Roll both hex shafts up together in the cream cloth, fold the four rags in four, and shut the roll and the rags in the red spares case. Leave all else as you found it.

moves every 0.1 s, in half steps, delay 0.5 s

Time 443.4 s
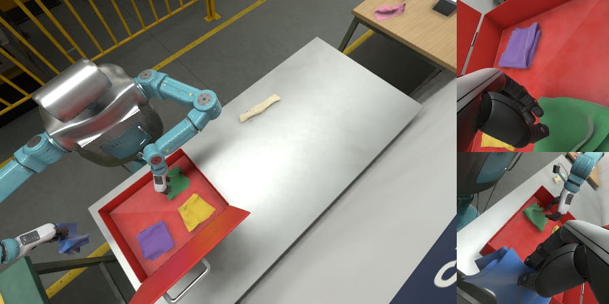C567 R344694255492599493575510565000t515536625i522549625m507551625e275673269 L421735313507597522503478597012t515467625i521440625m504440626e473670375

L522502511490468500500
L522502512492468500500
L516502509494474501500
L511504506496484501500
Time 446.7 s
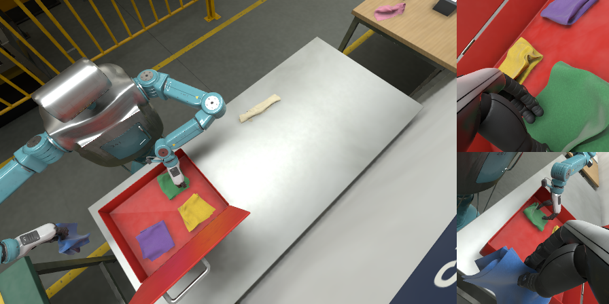C567 R344694255492599493575510565000t515536625i522549625m507551625e275673269 L431751320496600506450493587047t509501625i522440625m504439625e477682382

Lt500501500
hold
L500500502498500498500
L497498505493500495500
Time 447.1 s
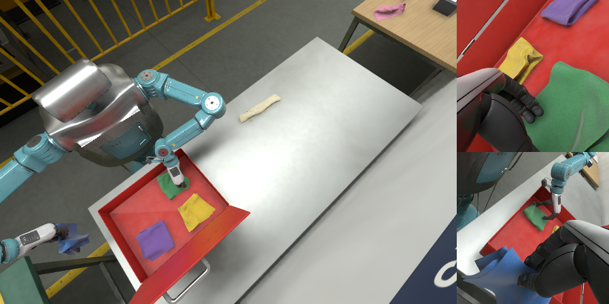C567 R344694255492599493575510565000t515536625i522549625m507551625e275673269 L431751320496600506450493587062t507516620i522440625m504439625e477682382

L495494507489500494500t500501500
L494492509487500493500
L494494511489500494500
L491498513493500496500
L491500513
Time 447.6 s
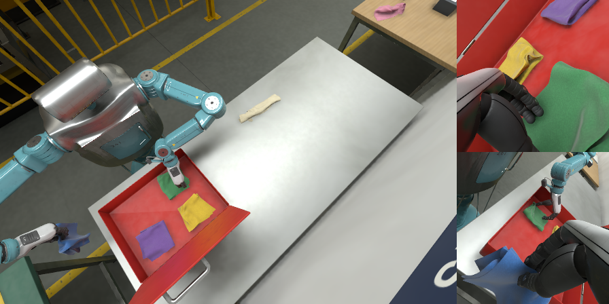C567 R344694255492599493575510565000t515536625i522549625m507551625e275673269 L431751320497600505450494587064t507519620i522440625m504439625e477682382

L493502513
L496504509
L496504507e499496496
L497500504e499492496
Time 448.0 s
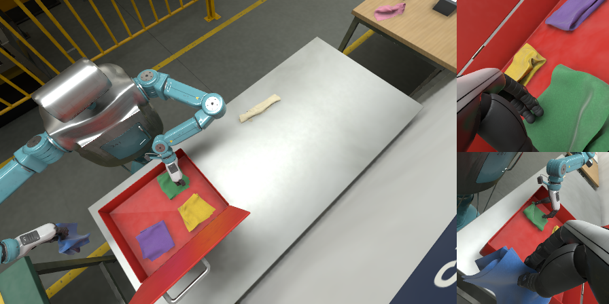C567 R344694255492599493575510565000t515536625i522549625m507551625e275673269 L430749322502600497450504587065t507519619i522440625m504439625e477684382

L500494500502500500500
L503486496505500503500
L503476495507500504500
L506464491507500504500
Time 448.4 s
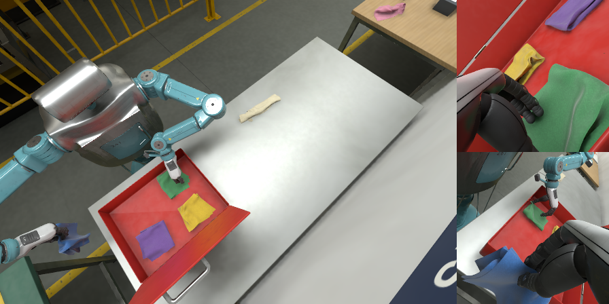C567 R344694255492599493575510565000t515536625i522549625m507551625e275673269 L428750324502600496450505587065t507520619i522440625m504439625e478685383

L508456489507500504500
L508450489509500506500
L508448491509500506500
L505452493507500504500
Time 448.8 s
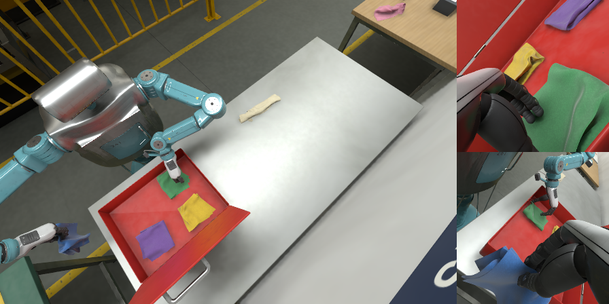C567 R343694255492599493575510565000t515536625i522549625m507551625e275673269 L428749325501600497450503587066t507520619i522440625m504439625e478683382

L505460495505500503500e499466506
L503474496
L500488498
L500498500
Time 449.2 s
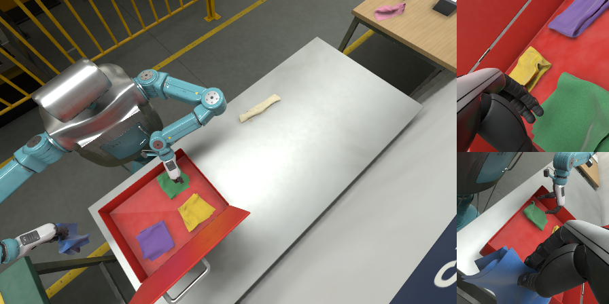C567 R344694255492599493575510565000t515536625i522549625m507551625e275673269 L429740323498600503450496587066t507520619i522440625m504439625e478677384

hold
hold
hold
L506508501495500497500t508485505i499491500m500492500
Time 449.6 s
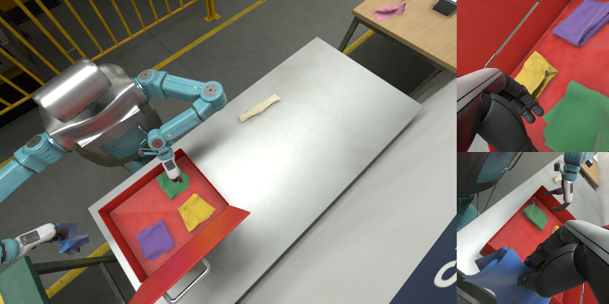C567 R343694255492599493575510565000t515536625i522549625m507551625e275673269 L430732322496600507451492587066t507520619i522440625m504439625e478670385

L514516503487500491500t508480505
L522526502478500488500t506478504
L526532503474500485500t502485501
L527534505473500484500t501488500m500499500
L526534505473500484500t500489500
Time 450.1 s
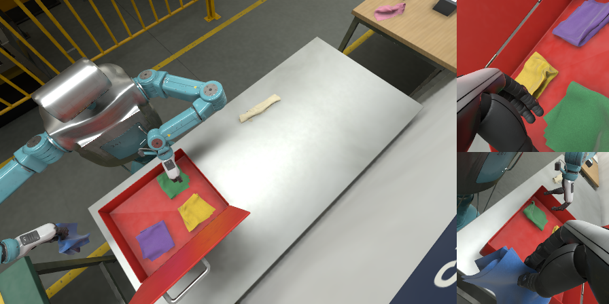C567 R343694255492599493575510565000t515536625i522549625m507551625e275673269 L430731322496600507451492587065t507519619i522439625m504439625e478670385

L518538502478500488500t500487500
L510540500485500493500t500487500e501536506
L506534499491500496500t500496500i500502500m500501500e500522502
L502524498495500497500t501491498i500508498m500504498e498518498
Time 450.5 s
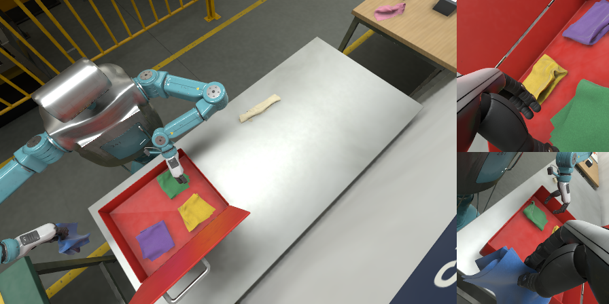C567 R344694255492599493575510565000t515536625i522549625m507551625e275673269 L435737322505599491451510586049t515495625i521431625m504431625e480675388

L500518500t500496500i500499500m500499500
L500518500t500494499i500501500m500501500
L500516500t499501501i500496501m500498501
L500512500t499501500
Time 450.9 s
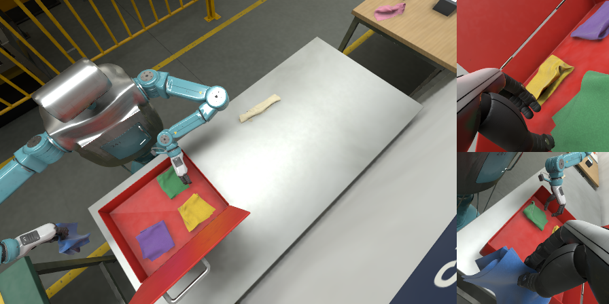C567 R343694255492599493575510565000t515536625i522549625m507551625e275673269 L439745322513597477452526584035t515480625i521431625m504431625e481684392

L500508500
Li500499500
Lt500501501
hold
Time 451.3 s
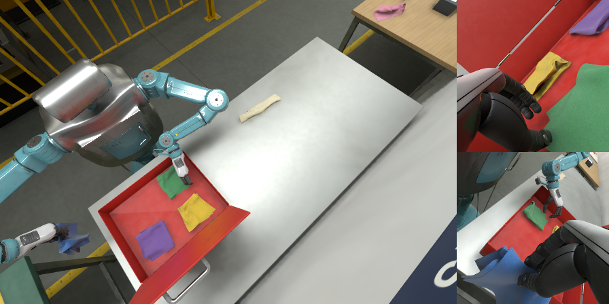C567 R344694255492599493575510565000t515536625i522549625m507551625e275673269 L439749322514596476452528583027t516475624i521433625m504432625e480687392

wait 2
L503504496t500502500
L505504493t500503500
L506504491
L508504489
L509506487
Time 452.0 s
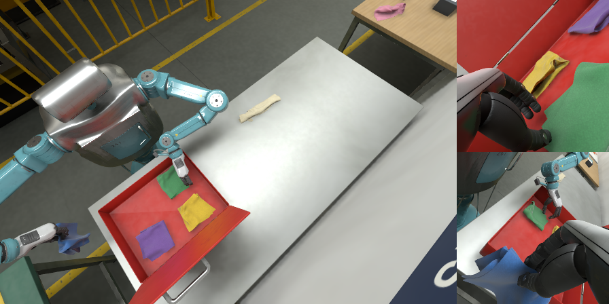C567 R343694255492599493575510565000t515536625i522549625m507551625e275673269 L439750322514596476452528584029t515474624i521431625m504431625e480688392

L511506486t501498500
L511506486
L509506485t501497500
L509506485t501496500
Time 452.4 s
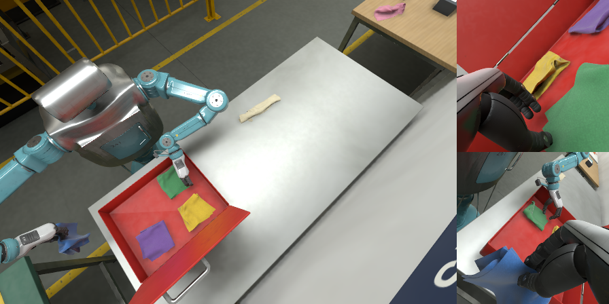C567 R343694255492599493575510565000t515536625i522549625m507551625e275673269 L440750321513596476452527584032t515478624i521431625m504431625e480688392

L509506487t502495500
L506506489t502495500
L504504493t502496500
L503500496e499494496
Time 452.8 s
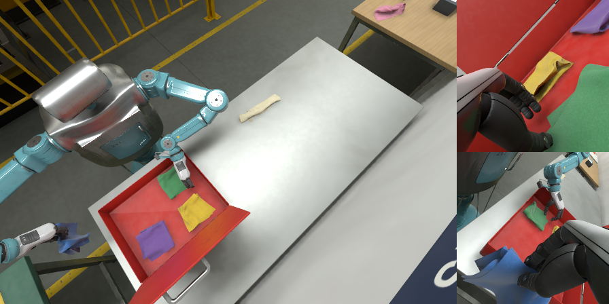C567 R343694255492599493575510565000t515536625i522549625m507551625e275673269 L441750318513596476452527584033t514479624i521431625m504431625e480688392

L502492498
L500482498502500500500
L500472498507500504500t500501500
L501460496511500506500t499502500
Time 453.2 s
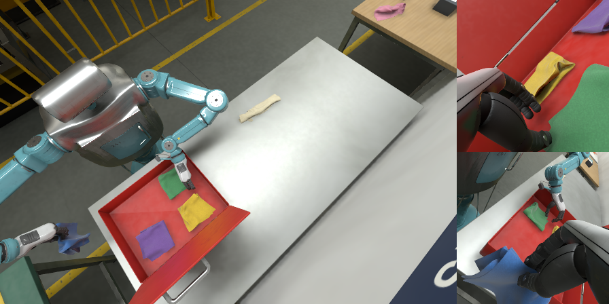C567 R343694255492599493575510565000t515536625i522549625m507551625e275673269 L443750316513596477452527584030t515476624i521431625m504431625e480688391

L503454496515500509500
L503448496518500510500e500444502
L503444495520500512500e498440502
L501448494520500512500
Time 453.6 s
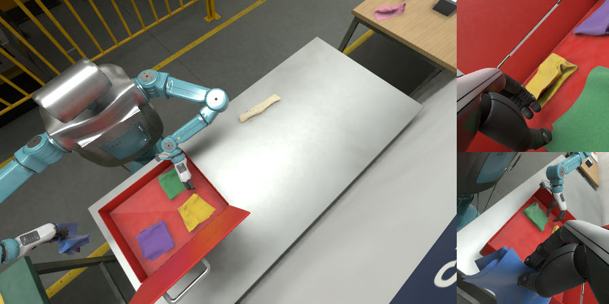C567 R344694255492599493575510565000t515536625i522549625m507551625e275673269 L443747316513597478452526584028t516474625i521431625m504431625e480686391

L501456496520500512500
L500474498513500507500
L500490500
hold
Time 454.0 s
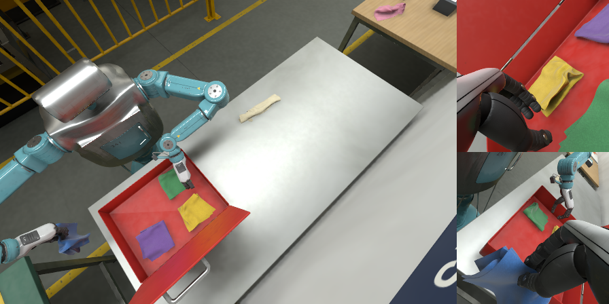C567 R344694255492599493575510565000t515536625i522549625m507551625e275673269 L443737316507599489451513586030t515475625i521431625m504431625e480677391

hold
R504510499 L502490502502500502500t500503500i500497500m500497500
R508522500498498502500 L501476506504500503500t500508500i500492500m500492500
R511532498497498504500 L502466511505500503500t500513500i500487500m500487500
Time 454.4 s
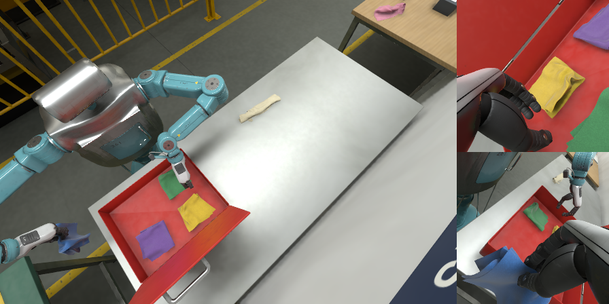C567 R343694255492599493575510565000t515536625i522549625m507551625e275673269 L443730316500600500450500587030t515476625i521431625m504431625e480668391

R515538499497498504500 L504460513505500503500t500510500i500490500m500490500
R517540497497498504500 L509462518507500504500
R516540499495498503500 L512466523507500504500
R517538505495500503500 L515474527505500503500e503484535
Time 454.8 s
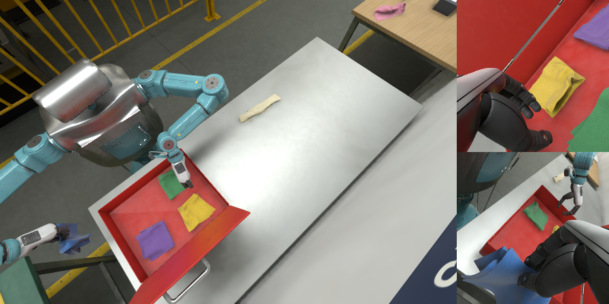C567 R344695254492599493575511565000t515536625i522549625m507551625e275673269 L443728316499600501450499587033t515477625i521429625m504429625e480668391

R518536512495500503500 L516478532503500505500e504490542
R519534516497500505500 L519484536503500505500e506496550
R521534516497500505500 L523488539503502505500
R525530519495500505500 L525488540504502503500
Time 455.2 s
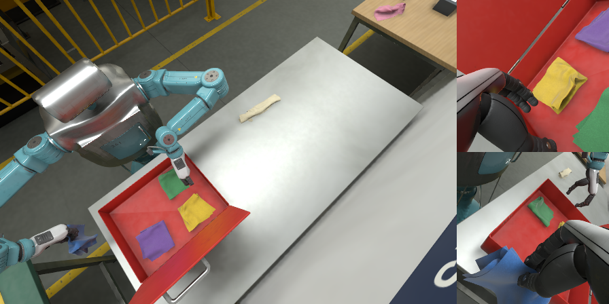C567 R347703254489599491574514566000t515536625i522549625m507551625e276674268 L444721319497600505451494587055t515488625i521418625m504418625e480664395

R526526523495500505500 L522490541505500503500
R528522526495500507500 L524490542505500503500
R529518526493500507500 L525490540503502505500
R531516529492500509500 L524490542503502505500
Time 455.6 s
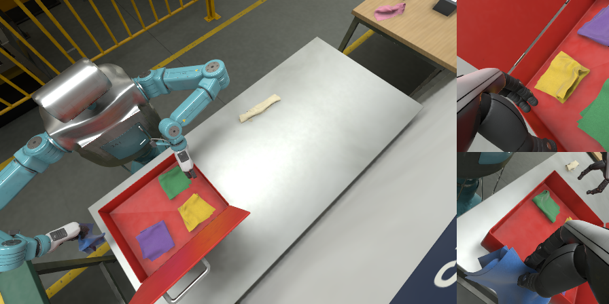C567 R351711256486598488573519565000t515536625i522549625m507551625e278676267 L448716327494600508451490587056t515488625i521418625m504418625e481662404

R531516529492500509500 L523490539503500505500
R531518529493500507500e535494487 L517492530504500503500
R531518529493500507500e537494487 L510496520
R529518526495500507500e539494487 L506498509502500500500
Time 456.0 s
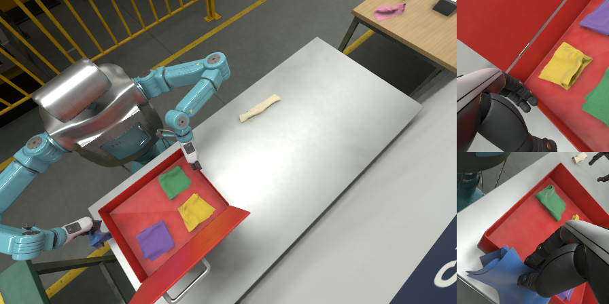C567 R356716261481597484572525564000t515536625i522549625m507551625e282676266 L453714335491599510452487587056t515488625i521418625m504418625e481663415

R529520526495500507500
R530522524493500507500
R529522526493500507500
R528524526495500505500
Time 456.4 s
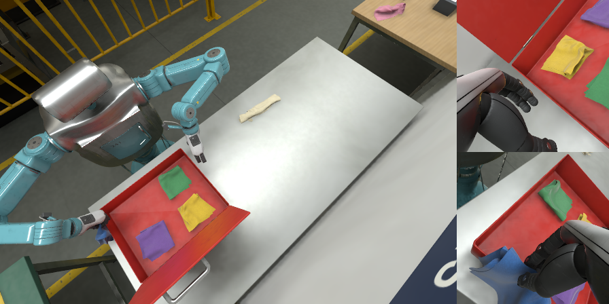C567 R363720267476594478571533563000t515536625i522549625m507551625e289676263 L457712343489599512453484587056t515488625i521418625m504418625e480666425

R528526524495500505500m498490495
R526528523495500505500
R526526523495498505500
R528526524495498505500t503531486m501491495
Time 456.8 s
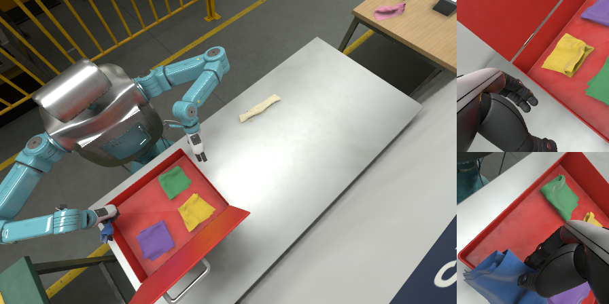C567 R369724272470592474569540561000t515536625i522549625m507551625e297675260 L457712343489599513453483587056t515488625i521418625m504418625e480666426

R528526524495500505500
R526528523495500505500
R526526523495500505500
R526528523497500505500e548502503
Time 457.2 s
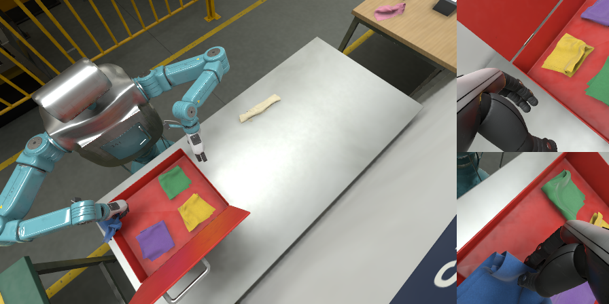C567 R374729277466589470567545559000t515537624i522550625m504549624e306676258 L457712343489599513453483587056t515488625i521418625m504418625e480666426

R524530521495500505500
R524530521495500505500
R524530523495500505500
R524530523495500505500
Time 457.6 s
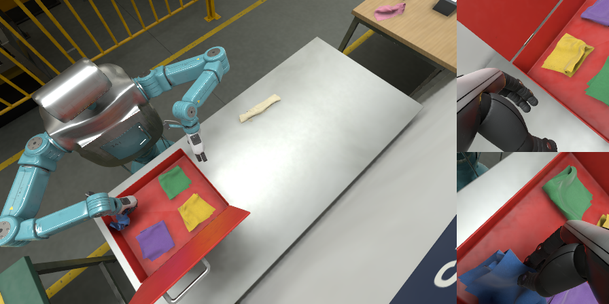C567 R380735282463587467565550558000t516537625i522550625m506549625e316678258 L457712343489599513453483587056t515488625i521418625m504418625e480666426

R526530523495500505500
R526528523495500505500
R524526521495500505500
R519520516495500503500
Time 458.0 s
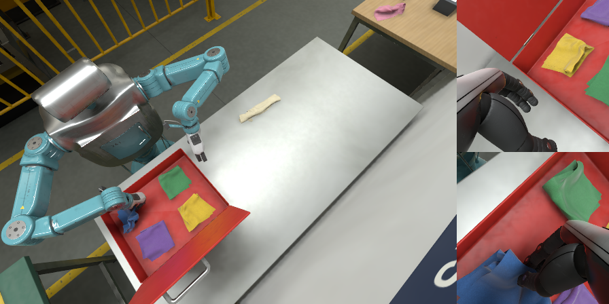C567 R385741287459584464562555556000t516537625i522550625m506549625e326679259 L457712343489599513453483587056t515488625i521418625m504418625e480666426

R514514511498500502500
R507508505
hold
hold
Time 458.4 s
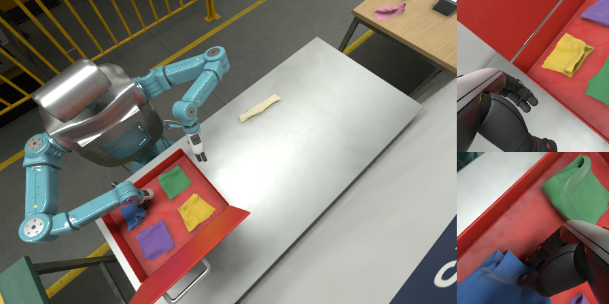C567 R390747291455580461560560553000t516537625i522550625m506549625e336682261 L457712343489599513453483587056t515488625i521418625m504418625e480666426

hold
R500500500500500502500t503528488i497483492m499494496
Rt501512495i499500499m499505499
Rt500492499i499514500m499518501
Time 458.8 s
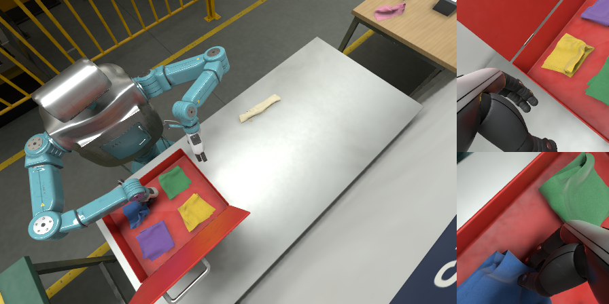C567 R393750293454579459559561552000t516537625i522550625m506549625e342684263 L457712343489599513453483587056t515488625i521418625m504418625e480666426

R500498502t499485500i500519500m500515500
Rt500481501i499518500m500517501
R502500500t500489501i500511500
Rt500497500m500510501
Ri500504500m500510502
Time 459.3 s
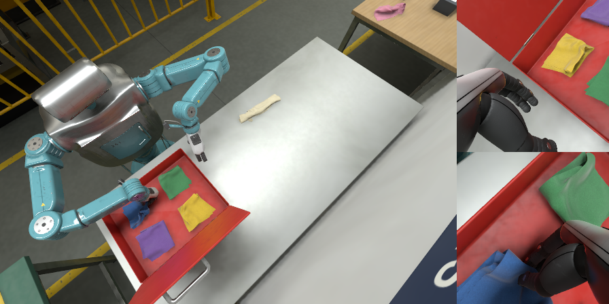C567 R392750293454579459559562552000t515538624i522552626m504553624e342684263 L457712343489599513453483587056t515488625i521418625m504418625e480666426

Rm499510502
Ri500504500m499511502
R502502502m499512502
R504500503i500504501m499512503
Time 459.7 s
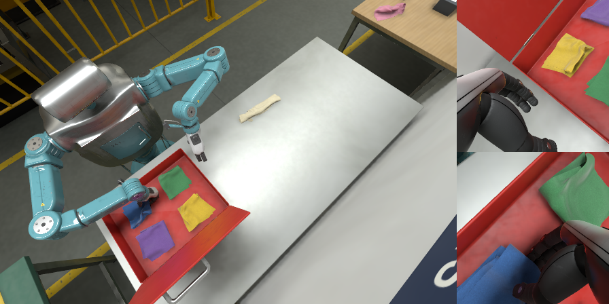C567 R392749293454579459559562552031t515521624i521569625m505566624e342684263 L457712343489599513453483587056t515488625i521418625m504418625e480666426

R505500503m499512503
R507498505
R507496505500500498500
R507494505i500499500m500508501
R509490508503500496500m500505501
R510484510505498495500m501502500
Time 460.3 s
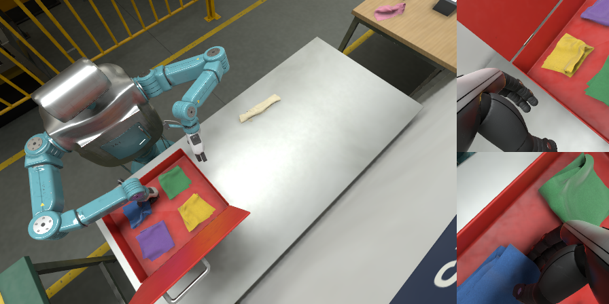C567 R392748294454579459559562552034t515522624i521572625m504570625e342683263 L457712343489599513453483587056t515488625i521418625m504418625e480666426

R510478510507498493500i500499499m501495499
R512474511507500493500i500499500m500493499
R512468511508502491500m500493499
R511462508511500488500
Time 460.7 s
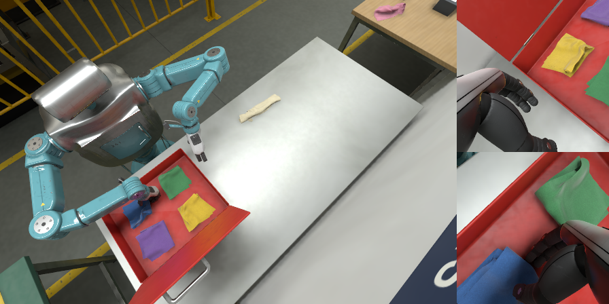C567 R394747295455579460559561553039t515522624i521573626m503578627e343683263 L457712343489599513453483587056t515488625i521418625m504418625e480666426

R507456505513500486500e475482491
R504452503513500484500
R502462502511500486500
R500480500
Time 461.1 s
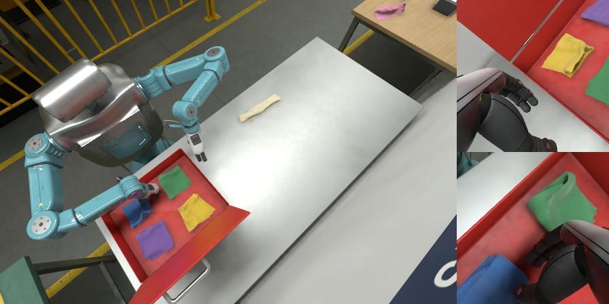C567 R396743297459583463562555556036t515522624i521572625m504574626e343682263 L457712343489599513453483587056t515488625i521418625m504418625e480666426

R500496500502500498500
hold
hold
R497500495500508498500t500501501i500496500m500497500
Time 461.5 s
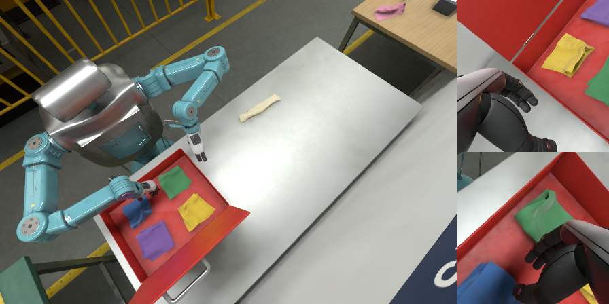C567 R398733299468590471567543560034t515522624i521572626m504571625e338679261 L457712343489599513453483587056t515488625i521418625m504418625e480666426

R493500493501518496500t500507501i500494500m500495500
R490498488499526494500t500504500i500494500m500495500
R488498487500530492500t500506500i500494500m500495500
R487496485500534492500t500504499i500497499m500499499
R487498485500534492500t501511497i500494498m500497499
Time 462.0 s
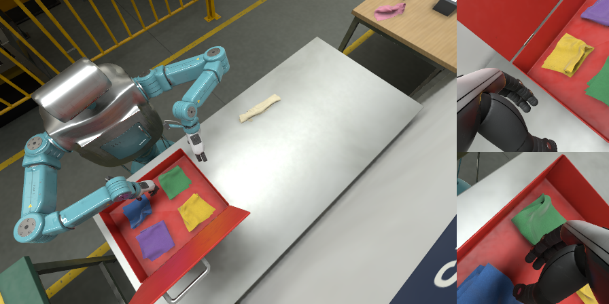C567 R398732299470591473568541561034t515522624i521572626m504571625e336678261 L457712343489599513453483587056t515488625i521418625m504418625e480666426

R487498485500534492500t500501500i500499500m500499500
R486498487500534492500t500505499i500496500m500498500
R486498487500534492500t500509497i500493498m500496499
R487498485500534490500t500499500i500500499m500499500e466494497
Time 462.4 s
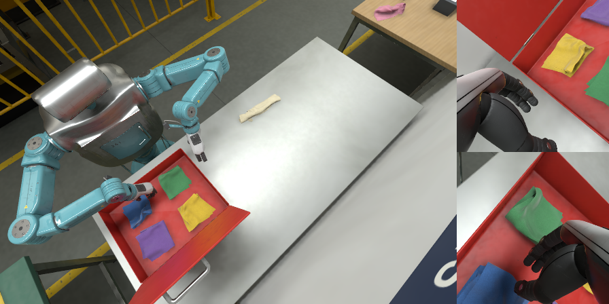C567 R396732297470593478579538548023t515527625i521565626m504566625e331679259 L457712343489599513453483587056t515488625i521418625m504418625e480666426

R487498485500532490500t499495502i500504501
R487496485500532492500
R486496487500534492500
R486498487500534492500t500499500
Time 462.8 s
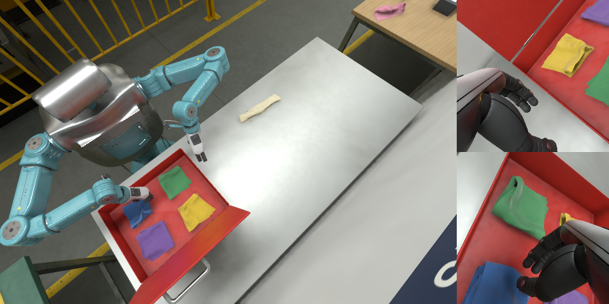C567 R394731294471594485591532527015t516533624i521561625m504564625e323679258 L457712343489599513453483587056t515488625i521418625m504418625e480666426

R487498485500534492500
R487498485500534492500
R486498487500532492500
R484498487500532492500
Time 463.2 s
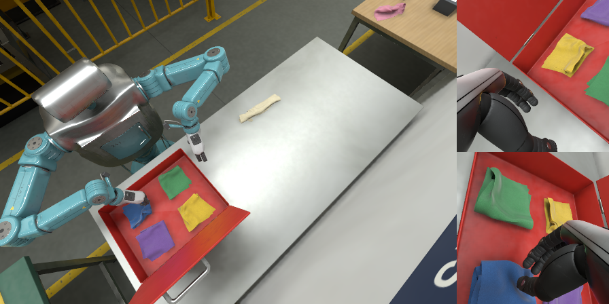C567 R391731291474596492597526504015t515532624i521561625m504562625e317678258 L457712343489599513453483587056t515488625i521418625m504418625e480666426

R484498487500534492500
R486498487500534492500
R486498487500534492500
R484498487500534492500
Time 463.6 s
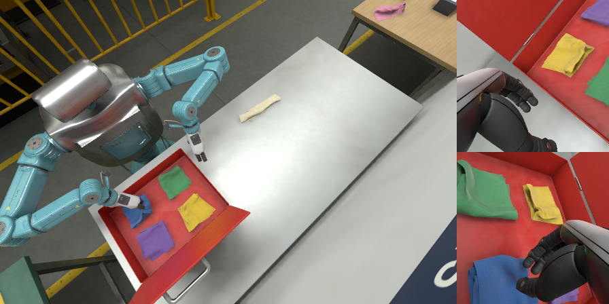C567 R388731288479598498596520479016t515531624i521562625m504562625e311679258 L457712343489599513453483587056t515488625i521418625m504418625e480666426

R485498485500532492500e487496504
R486498487500532492500
R490498490499526494500
R493500495499516496500
